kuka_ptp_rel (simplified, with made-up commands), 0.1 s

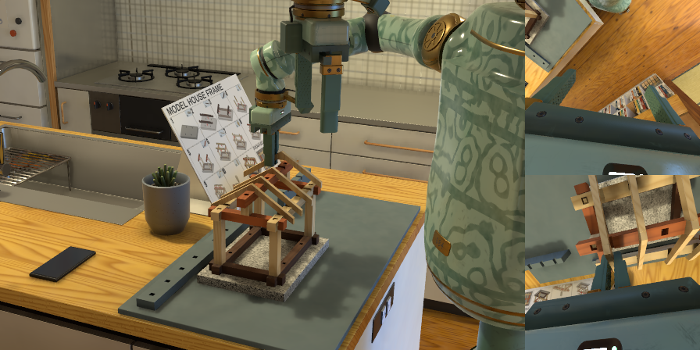R joints 28 87 -37 116 114 -100 94, 328 -446 220, -1 -1 -100, 58 81 -1, 7. L joints 136 27 -111 97 163 -107 96, 399 116 482, 0 0 -100, 0 100 0, 110. Torso joints 528. Base. Camera 662 1005 732, -20 -92 -34, -98 21 1

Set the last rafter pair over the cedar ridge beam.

R: PTP_REL {A1 0.02, A2 -0.25, A3 -0.06, A4 -0.13, A5 -0.17, A6 -0.09, A7 0.06}
R: GRIP(0.0)
